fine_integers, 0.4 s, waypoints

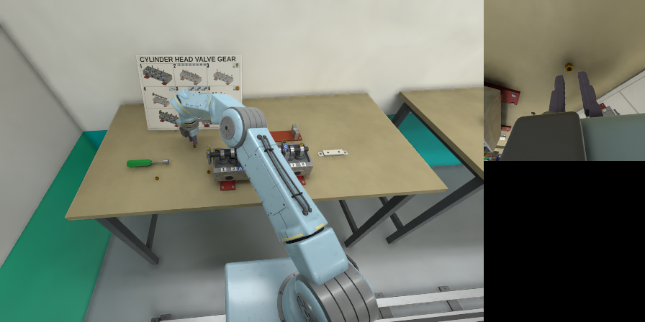R 675 329 41, 0 -1 -100, 76 65 0, 20. Base. Camera 17 178 673, 64 -5 -76, -8 -100 0
67469,32870,4079,13048,28519,-53,1978,0,0,0

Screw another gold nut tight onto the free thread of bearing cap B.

67401,32888,1703,13058,28516,-53,1978,-2,-6,0
